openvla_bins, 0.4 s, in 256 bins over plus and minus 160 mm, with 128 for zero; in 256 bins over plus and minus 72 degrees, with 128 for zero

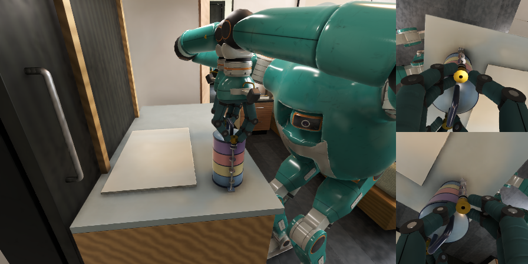R 84 -35 588, 2 91 40, 72 -29 63, 15, tips 0 -16 146, 12 16 147, -12 15 146. L 90 8 485, 2 91 41, -97 12 -21, 15, tips 0 17 145, 12 -14 146, -12 -16 147. Base. Camera 1077, -2 -91 -41

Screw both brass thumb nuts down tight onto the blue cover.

128 129 128 128 123 126 0 128 136 124 128 122 126 128 122 125 128 129 129 128 123 126 0 128 121 124 128 133 126 128 133 126 128 128 128
